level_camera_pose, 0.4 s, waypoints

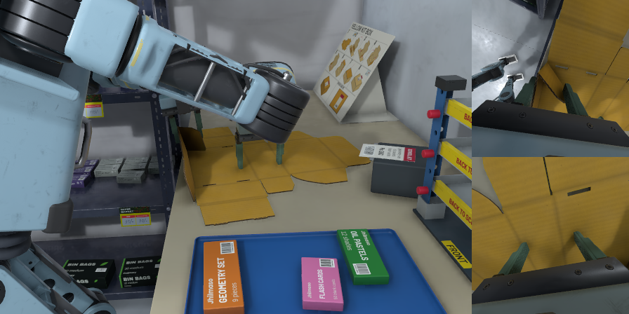R 41 438 979, -3 99 13, -98 0 -19, 90. L -145 395 1071, 9 100 3, 98 -10 19, 53. Base. Camera 454, -2 40 92, 100 5 0
R510609495497599513402500481090 L464599518509600503598490519053 B500500500

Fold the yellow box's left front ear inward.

R508599492497599513402500481090 L464599528509600503598490520052
